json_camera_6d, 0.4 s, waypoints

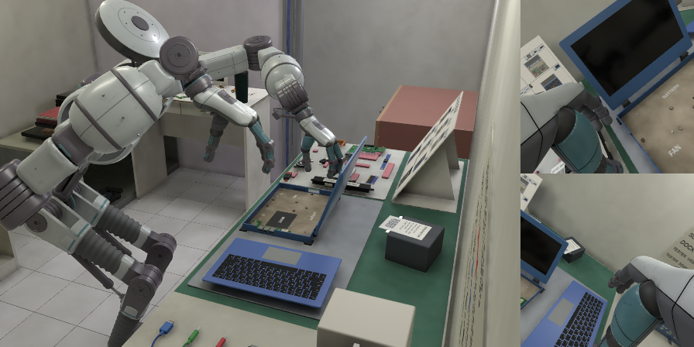R -49 -32 1144, 2 91 41, 94 12 -32, 119, tips 21 -14 152, 30 130 154, 6 130 155. L 193 -14 1655, 2 93 38, -83 -19 53, 64, tips 21 -16 153, 34 -99 155, 9 -100 155. Base. Camera 754, -1 -91 -41
{"right": {"position": [-0.049, -0.032, 1.144], "rotation": [0.338, -0.393, 0.855, 0.941, 0.121, -0.317], "gripper": 0.119, "thumb": [0.021, -0.014, 0.152], "index": [0.030, 0.130, 0.154], "middle": [0.006, 0.130, 0.155]}, "left": {"position": [0.193, -0.014, 1.655], "rotation": [-0.560, 0.326, -0.762, -0.828, -0.193, 0.526], "gripper": 0.064, "thumb": [0.021, -0.016, 0.153], "index": [0.034, -0.099, 0.155], "middle": [0.009, -0.100, 0.155]}, "base": [0.000, 0.000, 0.000]}

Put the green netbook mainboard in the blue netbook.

{"right": {"position": [-0.049, -0.033, 1.144], "rotation": [0.339, -0.392, 0.855, 0.941, 0.121, -0.317], "gripper": 0.119, "thumb": [0.021, -0.014, 0.152], "index": [0.030, 0.130, 0.154], "middle": [0.006, 0.130, 0.155]}, "left": {"position": [0.256, -0.055, 1.744], "rotation": [-0.026, 0.375, -0.927, -0.999, 0.025, 0.038], "gripper": 0.063, "thumb": [0.021, -0.016, 0.153], "index": [0.034, -0.100, 0.155], "middle": [0.009, -0.100, 0.155]}, "base": [0.000, 0.000, 0.000]}
